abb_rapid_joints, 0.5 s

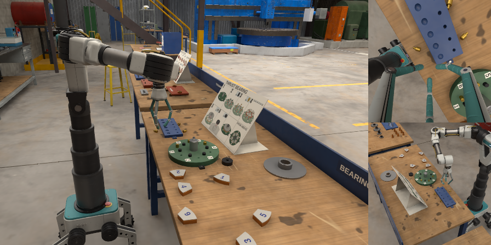R joints 82 44 -99 114 -102 80 -48, 394 -111 891, 0 -1 -100, 51 -86 1, 39, tips 0 -26 199, 22 13 199, -23 13 200. Torso joints 417. Base. Camera 124 -1410 1434, 28 89 -37, 96 -29 1
MoveAbsJ [82.4,43.5,-99.2,114.4,-102.2,80.0,-47.9], vmax, fine, tool0;
g_MoveTo 39.2;
Set_thumb [0.0,-25.8,199.2];
Set_index [22.2,12.9,199.4];
Set_middle [-23.0,13.3,199.6];
Set_torso [417.4];
Set_base [0.0,0.0,0.0];

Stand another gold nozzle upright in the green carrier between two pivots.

MoveAbsJ [78.0,33.9,-98.6,112.5,-106.3,80.0,-22.4], vmax, fine, tool0;
Set_thumb [0.0,-25.1,198.7];
Set_index [21.8,13.1,199.0];
Set_middle [-23.6,13.7,199.4];
Set_base [0.1,0.0,0.0];
